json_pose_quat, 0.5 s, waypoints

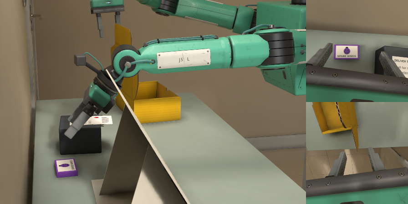R 710 -157 250, -6 10 -99, 100 5 -6, 49. L 911 419 107, 64 -10 -76, -17 -99 -1, 107. Base. Camera 1025 1624 495, -25 -93 -26, -97 26 0
{"right": {"position": [0.710, -0.157, 0.250], "rotation": [0.059, -0.688, -0.723, -0.016], "gripper": 0.049}, "left": {"position": [0.911, 0.419, 0.107], "rotation": [0.024, 0.935, -0.081, 0.345], "gripper": 0.107}, "base": [0.000, 0.000, 0.000]}

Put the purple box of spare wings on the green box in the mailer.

{"right": {"rotation": [0.059, -0.693, -0.718, -0.019]}, "left": {"position": [0.929, 0.443, 0.092], "rotation": [-0.001, 0.934, -0.007, 0.357]}, "base": [0.000, 0.000, 0.001]}
